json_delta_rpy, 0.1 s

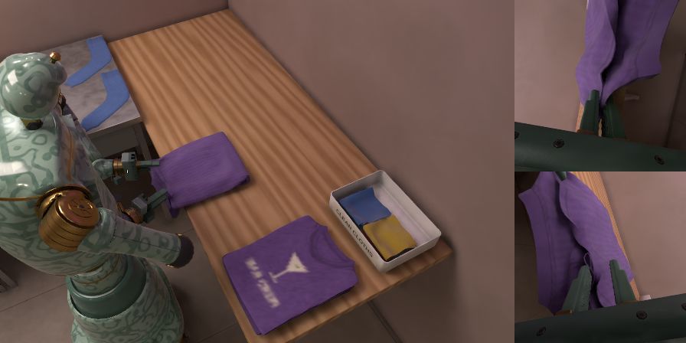R 300 39 840, 89 41 -17, 23 -10 97, 26. L 329 214 807, 93 -34 -10, -10 3 -99, 6. Base. Camera 217 -895 1984, 28 58 -77, 88 -47 -3

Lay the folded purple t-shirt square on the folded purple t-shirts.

{"left": {"grip": 0.03}}
